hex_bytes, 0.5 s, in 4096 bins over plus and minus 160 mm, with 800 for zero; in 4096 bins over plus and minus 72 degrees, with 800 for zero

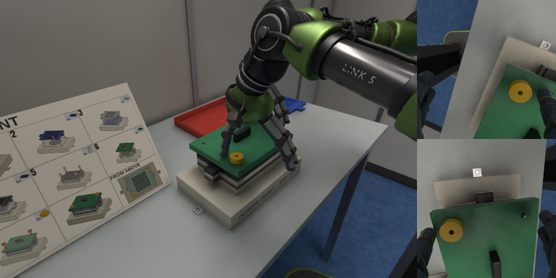R 125 298 593, 11 99 -13, 68 -17 -72, 126, tips 0 -75 145, 12 74 146, -12 74 146. L 84 297 409, 15 98 -9, -84 17 52, 126, tips 0 76 145, 12 -74 146, -12 -74 146. Base. Camera 467, -2 53 85, 100 4 0

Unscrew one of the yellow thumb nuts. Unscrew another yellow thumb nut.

71392881F8008008000008008008008008008008008008008F86CD831801803811000800800800800800800800800800800800800
